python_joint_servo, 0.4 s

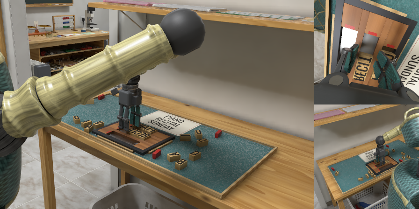R joints 126 34 53 119 -70 -63 -25, 624 -88 61, 0 2 -100, 100 9 0, 52. Torso joints 502. Camera -206 -1054 601, 67 66 -34, 71 -70 4
arm.servo_j([2.191, 0.602, 0.919, 2.081, -1.222, -1.103, -0.429])
arm.gripper.move(0.052)
torso.move(0.502)

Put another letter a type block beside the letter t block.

arm.servo_j([2.249, 0.633, 0.881, 2.092, -1.188, -1.118, -0.154])
